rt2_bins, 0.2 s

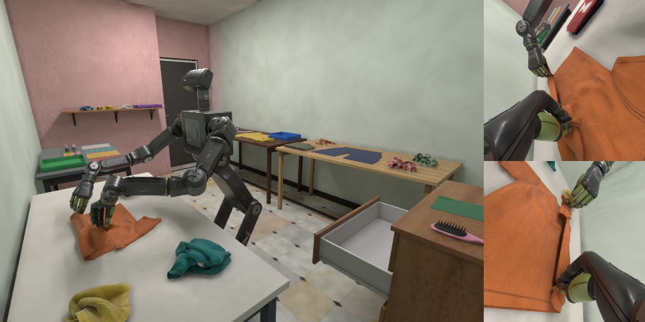R 649 -177 833, 40 -1 -92, 22 97 8, 0, tips 16 40 125, 21 52 126, 5 49 126, -13 47 121, -28 49 110. L 583 107 861, 24 0 -97, -10 99 -3, 0, tips 14 -38 125, 21 -52 126, 5 -53 127, -13 -47 121, -28 -49 110. Base. Camera 664 1154 1370, -59 -76 -27, -79 61 -2

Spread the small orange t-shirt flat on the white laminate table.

0 124 128 125 129 133 127 255 128 128 128 128 128 128 128 128 128 128 128 128 128 128 128 121 128 117 129 136 126 255 128 128 128 128 128 128 128 128 128 128 128 128 128 128 128 128 128 128
